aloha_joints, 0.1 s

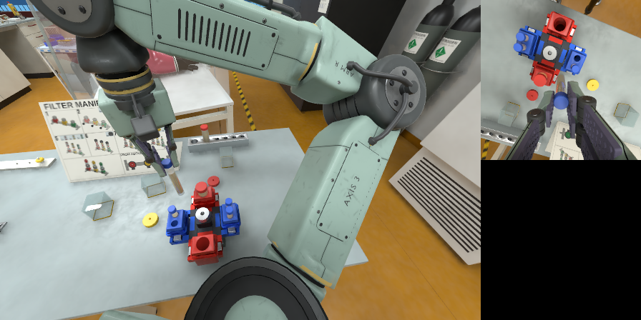R joints 29 118 -51 118 134 -106 66, 438 210 301, 2 0 -100, -65 76 -1, 16. Torso joints 618. Base. Head 11 46. Camera 235 16 549, 68 14 -72, 20 -98 0
[0.500, 2.067, -0.886, 2.068, 2.344, -1.844, 1.152, 0.14, 0.618, 0.000, 0.000, 0.000, 0.201, 0.801]

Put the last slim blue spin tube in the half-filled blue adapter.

[0.410, 2.041, -0.846, 2.140, 2.378, -1.834, 1.320, 0.00, 0.619, 0.000, 0.000, 0.000, 0.200, 0.801]
